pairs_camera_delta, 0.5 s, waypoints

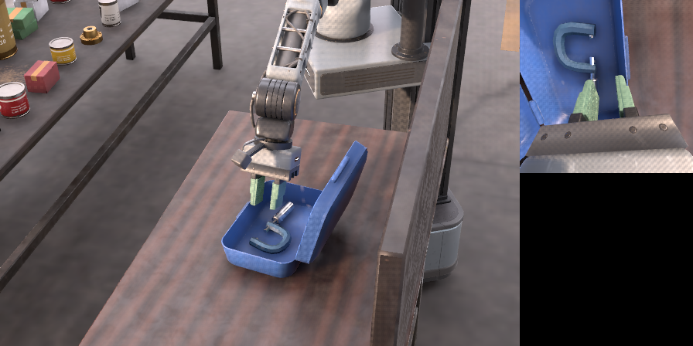R 13 48 1423, -10 95 28, -92 -20 34, 28. Camera 923, -4 -81 -59

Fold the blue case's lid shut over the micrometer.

position x=-14 y=-4 z=+5 rotation rx=+0.0 ry=+0.1 rz=+0.1 grip=+1
